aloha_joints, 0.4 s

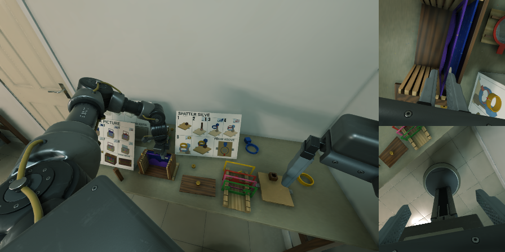R joints 142 16 -86 125 -70 50 -149, 308 -73 567, 0 0 -100, 0 -100 0, 110. L joints 91 60 -124 101 -57 -5 -117, 442 460 132, 0 0 -100, 92 39 0, 16. Torso joints 873. Base. Head 36 40. Camera 119 50 778, 62 44 -65, 58 -81 0
[1.593, 1.042, -2.168, 1.760, -1.000, -0.094, -2.051, 0.15, 2.475, 0.274, -1.495, 2.179, -1.220, 0.877, -2.604, 1.00, 0.873, 0.000, 0.000, 0.000, 0.620, 0.701]

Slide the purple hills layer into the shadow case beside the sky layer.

[1.638, 1.047, -2.146, 1.797, -1.060, -0.079, -1.967, 0.15, 2.475, 0.277, -1.493, 2.182, -1.219, 0.877, -2.602, 1.00, 0.873, 0.000, 0.000, 0.000, 0.619, 0.701]
